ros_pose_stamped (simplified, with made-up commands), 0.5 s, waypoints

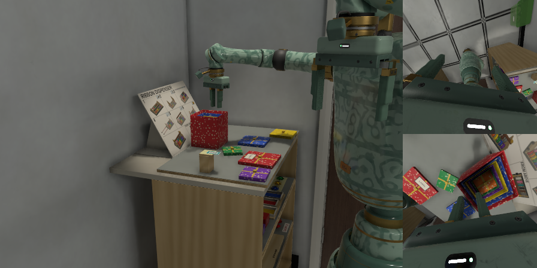R 468 -517 203, 1 0 -100, 60 -80 1, 28. L 379 379 368, 1 0 -100, 50 -86 0, 110. Base. Camera 700 948 502, -11 -95 -28, -99 12 -3
right_pose: {position: {x: 0.4676, y: -0.5171, z: 0.2031}, orientation: {x: 0.948, y: 0.317, z: 0.006, w: 0.002}}
right_gripper: {position: 0.0279}
left_pose: {position: {x: 0.3786, y: 0.3787, z: 0.3677}, orientation: {x: -0.965, y: -0.260, z: -0.003, w: 0.001}}
left_gripper: {position: 0.1100}
base: {forward: 0.0000, left: 0.0000, turn_left: 0.000}

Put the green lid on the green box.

right_pose: {position: {x: 0.4373, y: -0.4627, z: 0.1984}, orientation: {x: 0.994, y: 0.105, z: 0.000, w: 0.000}}
base: {forward: 0.0000, left: -0.0001, turn_left: 0.000}
